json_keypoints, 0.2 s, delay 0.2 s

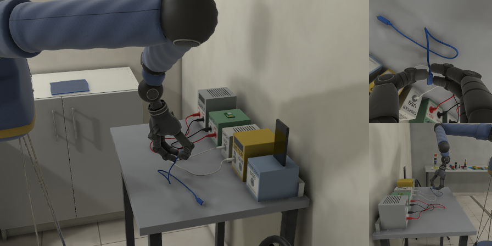R 598 -225 71, 33 1 -95, -57 80 -19, 5, tips 0 -16 159, 15 8 160, -15 15 160. Camera 181 -1455 778, 31 86 -41, 94 -34 0
{"arm": {"points": [558.4, -225.6, 184.8, 604.7, -234.6, 73.8, 590.4, -214.7, 69.0], "thumb": [0.0, -16.0, 158.9], "index": [15.2, 7.8, 160.4], "middle": [-15.2, 15.0, 160.3]}}

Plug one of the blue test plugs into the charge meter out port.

{"arm": {"points": [623.0, -290.1, 180.7, 657.3, -271.7, 66.7, 652.0, -252.6, 70.0], "thumb": [0.0, -12.6, 157.2], "index": [15.2, 5.3, 158.6], "middle": [-15.2, 12.1, 159.0]}}
